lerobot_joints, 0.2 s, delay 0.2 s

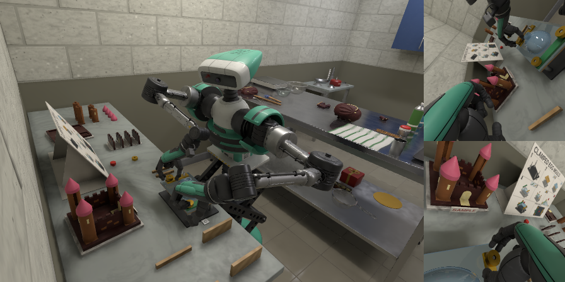R joints 119 0 -102 104 83 -104 140, 400 69 89, 1 -1 -100, 77 -64 1, 36, tips 15 21 124, 24 73 125, 6 73 125, -9 40 66, -21 39 60. L joints 104 82 -81 88 133 -74 -88, 519 366 187, 39 -13 -91, -4 99 -16, 16, tips 17 -26 107, 17 -69 108, 6 -44 74, -10 -40 66, -21 -39 60. Torso joints 207. Base. Camera 770 787 658, -55 -70 -45, -80 59 7
{"right_j1.pos": 119.3, "right_j2.pos": -0.3, "right_j3.pos": -101.9, "right_j4.pos": 104.0, "right_j5.pos": 83.1, "right_j6.pos": -104.0, "right_j7.pos": 140.3, "right_grip.pos": 38, "right_thumb_x.pos": 14.9, "right_thumb_y.pos": 21.2, "right_thumb_z.pos": 124.0, "right_index_x.pos": 23.9, "right_index_y.pos": 72.7, "right_index_z.pos": 125.3, "right_middle_x.pos": 5.9, "right_middle_y.pos": 72.5, "right_middle_z.pos": 125.3, "right_ring_x.pos": -9.5, "right_ring_y.pos": 40.3, "right_ring_z.pos": 65.6, "right_little_x.pos": -21.4, "right_little_y.pos": 39.1, "right_little_z.pos": 59.7, "left_j1.pos": 103.7, "left_j2.pos": 81.6, "left_j3.pos": -81.1, "left_j4.pos": 88.5, "left_j5.pos": 133.0, "left_j6.pos": -74.1, "left_j7.pos": -87.8, "left_grip.pos": 16, "left_thumb_x.pos": 17.0, "left_thumb_y.pos": -25.6, "left_thumb_z.pos": 106.6, "left_index_x.pos": 17.0, "left_index_y.pos": -68.7, "left_index_z.pos": 108.0, "left_middle_x.pos": 6.4, "left_middle_y.pos": -43.8, "left_middle_z.pos": 74.3, "left_ring_x.pos": -10.0, "left_ring_y.pos": -39.9, "left_ring_z.pos": 65.8, "left_little_x.pos": -21.1, "left_little_y.pos": -38.8, "left_little_z.pos": 59.7, "t1.pos": 206.6, "forward.pos": 0.0, "left.pos": 0.0, "turn_left.pos": 0.0}

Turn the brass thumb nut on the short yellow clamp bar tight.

{"right_j1.pos": 121.2, "right_j2.pos": 9.4, "right_j3.pos": -102.7, "right_j4.pos": 117.0, "right_j5.pos": 71.7, "right_j6.pos": -90.1, "right_j7.pos": 118.6, "right_grip.pos": 37, "right_thumb_x.pos": 15.3, "right_thumb_y.pos": 20.9, "right_thumb_z.pos": 123.7, "right_index_x.pos": 23.9, "right_index_y.pos": 71.7, "right_index_z.pos": 125.3, "right_middle_x.pos": 5.9, "right_middle_y.pos": 71.5, "right_middle_z.pos": 125.3, "right_ring_x.pos": -10.5, "right_ring_y.pos": 40.2, "right_ring_z.pos": 65.6, "right_little_x.pos": -21.4, "right_little_y.pos": 38.7, "right_little_z.pos": 60.0, "left_j1.pos": 103.7, "left_j2.pos": 81.6, "left_j3.pos": -81.1, "left_j4.pos": 88.4, "left_j5.pos": 133.0, "left_j6.pos": -74.1, "left_j7.pos": -87.8, "left_grip.pos": 16, "left_thumb_x.pos": 16.9, "left_thumb_y.pos": -24.8, "left_thumb_z.pos": 106.7, "left_index_x.pos": 16.7, "left_index_y.pos": -68.7, "left_index_z.pos": 107.9, "left_middle_x.pos": 6.4, "left_middle_y.pos": -43.8, "left_middle_z.pos": 74.4, "left_ring_x.pos": -10.1, "left_ring_y.pos": -39.6, "left_ring_z.pos": 65.5, "left_little_x.pos": -21.4, "left_little_y.pos": -39.2, "left_little_z.pos": 59.1, "t1.pos": 206.5, "forward.pos": 0.0, "left.pos": 0.0, "turn_left.pos": 0.0}
